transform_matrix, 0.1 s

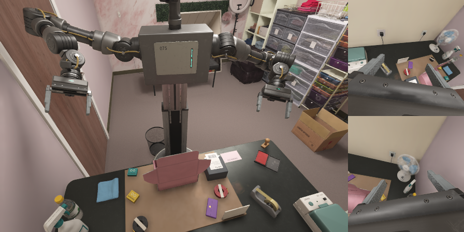R 478 -408 1351, 86 8 -50, 32 -84 43, 110. L 416 407 1236, 79 -36 -50, -36 -93 10, 110. Base. Camera 961 -58 1709, -76 4 -65, 6 100 -2
right matrix: 0.385 0.323 0.864 0.478 0.534 -0.842 0.077 -0.408 0.753 0.432 -0.497 1.351; gripper: 0.110
left matrix: 0.498 -0.360 0.789 0.416 -0.104 -0.928 -0.358 0.407 0.861 0.096 -0.500 1.236; gripper: 0.110
base: 0.000 0.000 0.000

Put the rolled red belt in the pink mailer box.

left matrix: 0.499 -0.441 0.746 0.424 -0.150 -0.892 -0.427 0.399 0.853 0.102 -0.511 1.223; gripper: 0.105
